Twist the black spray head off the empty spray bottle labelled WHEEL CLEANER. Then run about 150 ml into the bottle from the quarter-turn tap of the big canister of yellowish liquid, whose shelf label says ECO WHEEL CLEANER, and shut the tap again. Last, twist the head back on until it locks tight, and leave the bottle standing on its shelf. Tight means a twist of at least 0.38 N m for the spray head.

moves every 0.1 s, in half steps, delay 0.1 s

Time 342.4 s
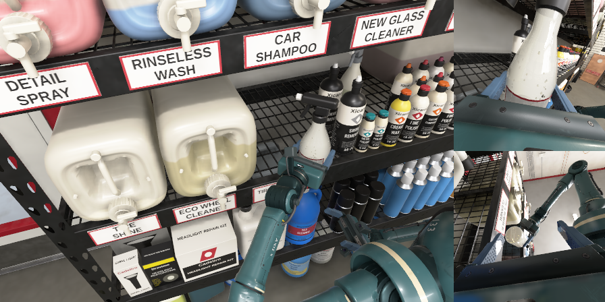C541 R573694378424436486515503401110e688712390 L553630404553500585585500447081e495653292

R515500505 L483502548500480500500
R515502505 L483504548500482498500
R513502504 L485502548500482498500
L487502547500482500500
L487500547500480500500
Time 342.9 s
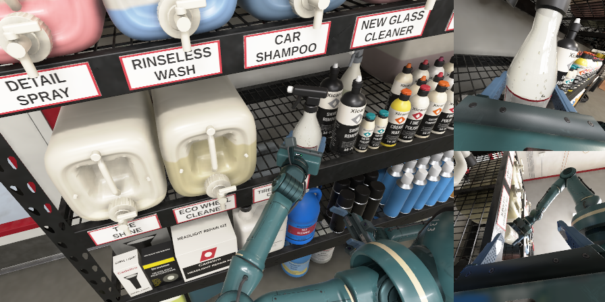C541 R576694379424436486515504401110e691712390 L550631416539501592592500461081e493644301

L485500548502480500500
L487500545502482498500
L488512541502484498500
L492520534500488500500e500490533
L496520519500492500500e502490518
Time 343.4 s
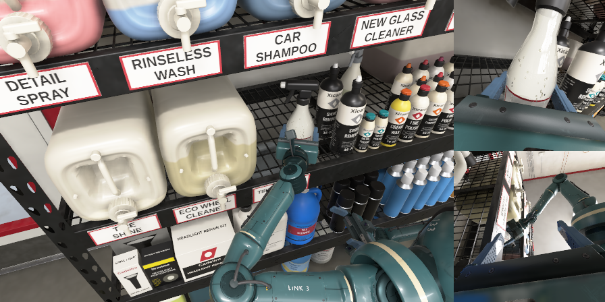C541 R576694379424436486515503401110e691712390 L548634427526500597597500474081e493640311

L497514507
L500508498
L500504498
hold
hold
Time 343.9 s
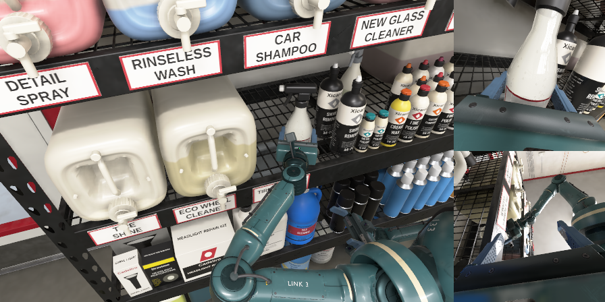C541 R576694379424436486515503401110e691712390 L547636428524500597597500476081e493640312

L500500500500500500529
hold
hold
hold
hold
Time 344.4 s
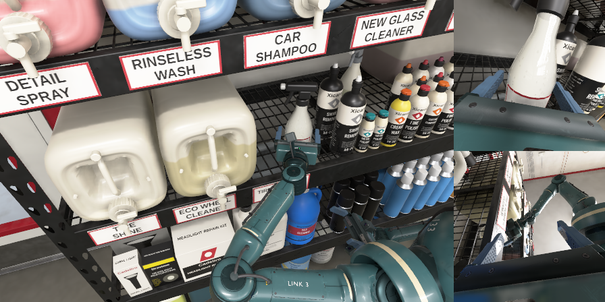C541 R576694379424436486515504401110e691712390 L547636428524500597597500476109e493640312

hold
hold
hold
L499500496
L495498483
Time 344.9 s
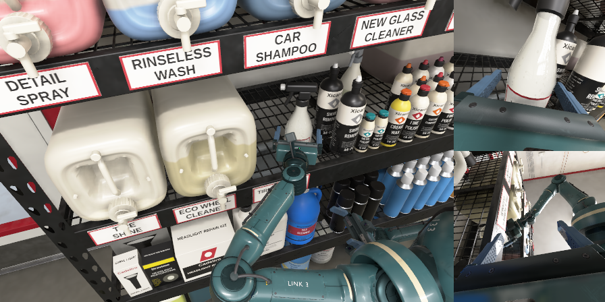C541 R576694379424436486515504401110e691712390 L547636428524500597597499476110e493640311

L491496463
L484496440500502500500
L481496426
L483496426500508500500
L489496435498512500500
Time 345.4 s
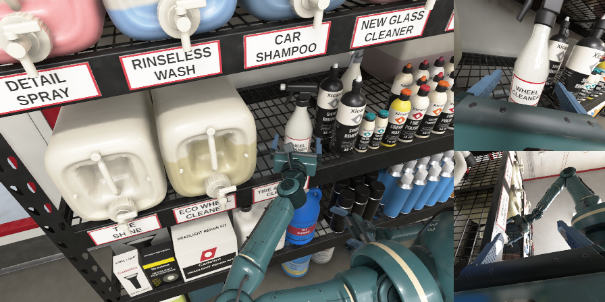C541 R576694379424436486515504401110e691712390 L544635413526500597597499474110e494650295

L490496441498514500500
L493496442500516502500
L491496445500516502500
L494496460500512500500
hold
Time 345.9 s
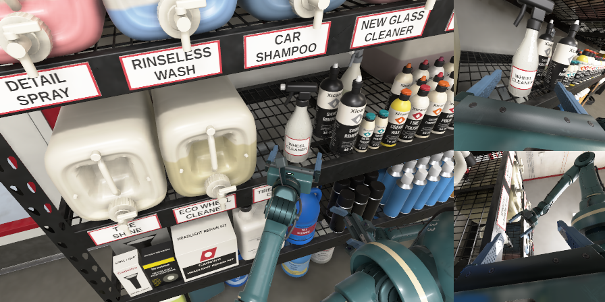C541 R576694379424436486515504401110e691712390 L541633399537500593593500463110e499662282

hold
hold
hold
hold
hold
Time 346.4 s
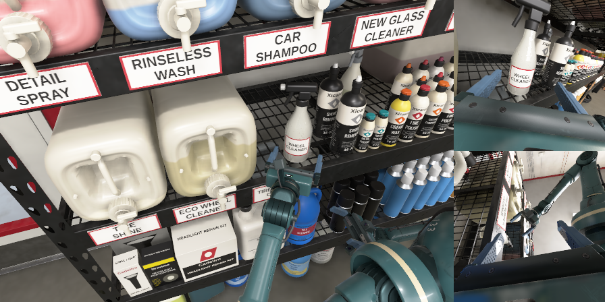C541 R576694379424436486515504401110e691712390 L541633399537500593593499463110e499663282

hold
hold
hold
hold
hold
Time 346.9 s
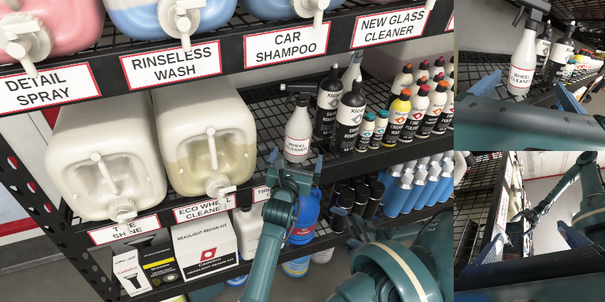C541 R576694379424436486515504401110e691712390 L541633399537500593593499463110e499663282

hold
hold
hold
hold
hold
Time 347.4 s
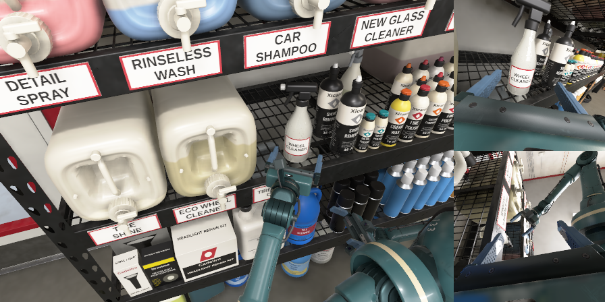C541 R576694379424436486515504401110e691712390 L541633399537500593593499463110e499663282

done
